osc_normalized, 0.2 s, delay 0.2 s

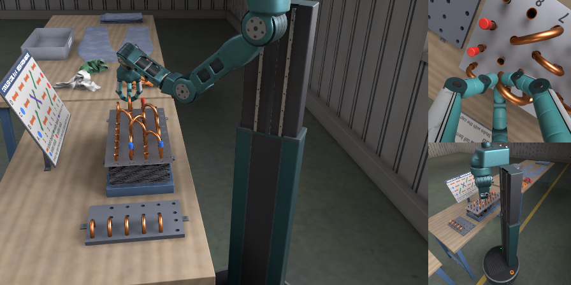R -80 -572 218, -18 -16 -97, 81 53 -24, 7, tips 0 -12 151, 10 6 152, -11 6 152. Base. Camera 1291 360 869, -82 -34 -46, -40 92 3

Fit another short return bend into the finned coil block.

[-0.015, -0.009, -0.044, 0.010, -0.004, 0.000, 1.00, 0.000, 0.000, 0.000, 0.000, 0.000, 0.000, 0.000, 0.000, 0.000, 0.000, 0.000, 0.000]
